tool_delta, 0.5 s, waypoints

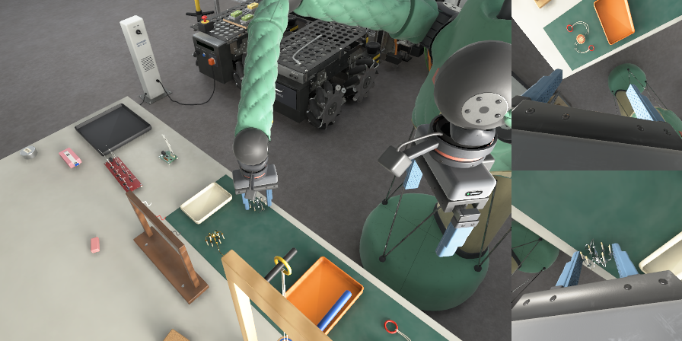R -53 768 632, 0 100 0, -99 0 -14, 51. L 215 424 316, 0 100 0, -7 0 100, 110. Camera 788, -5 71 70, 100 8 0

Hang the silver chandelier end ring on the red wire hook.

R506498493500500488497 L500500500500500500500
